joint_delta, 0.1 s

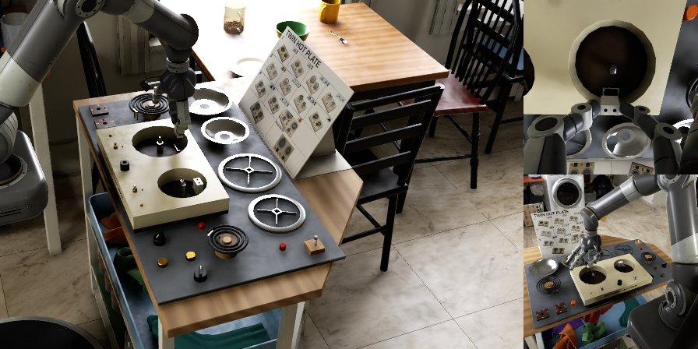R joints 18 29 40 107 -37 59 -70, 564 138 987, 2 4 -100, 7 100 4, 27, tips 0 -27 176, 30 116 164, 0 23 178, -30 116 164. Torso joints 764. Base. Camera -41 -1405 2050, 40 70 -59, 89 -45 8

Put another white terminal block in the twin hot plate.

R487522488509489461521485t500502499i500501500m500497499r500500500
